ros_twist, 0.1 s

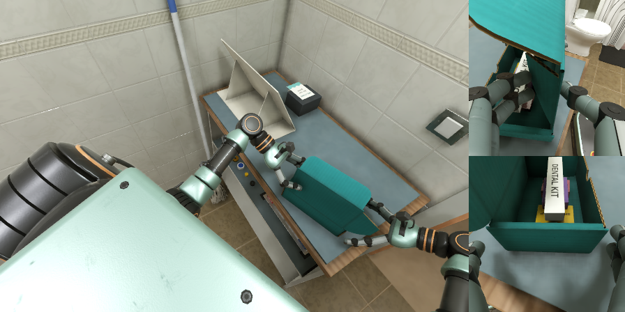R 523 -121 61, -1 84 -54, 100 1 0, 126, tips 0 -82 141, 12 79 143, -12 79 144. L 487 76 139, 1 -88 -48, -100 -1 0, 28, tips 0 21 145, 12 -26 146, -12 -23 146. Base. Head 38 54. Camera 111 45 711, 46 36 -81, 61 -79 0

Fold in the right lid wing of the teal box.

right_twist: {linear: {x: 0.015, y: -0.122, z: 0.078}, angular: {x: 0.00, y: 0.00, z: 0.00}}
right_gripper: {position: 0.126}
right_thumb: {thumb_x: 0.000, thumb_y: 0.000, thumb_z: 0.000}
right_index: {index_x: 0.000, index_y: -0.019, index_z: 0.014}
right_middle: {middle_x: 0.000, middle_y: 0.000, middle_z: 0.000}
left_twist: {linear: {x: 0.049, y: 0.141, z: -0.034}, angular: {x: 0.16, y: 0.00, z: 0.00}}
left_gripper: {position: 0.091}
left_thumb: {thumb_x: 0.000, thumb_y: 0.144, thumb_z: -0.027}
left_index: {index_x: 0.000, index_y: -0.117, index_z: -0.019}
left_middle: {middle_x: 0.000, middle_y: -0.082, middle_z: -0.010}
cmd_vel: {linear: {x: 0.000, y: 0.000}, angular: {z: 0.00}}
head: {pan: 0.00, tilt: 0.00}
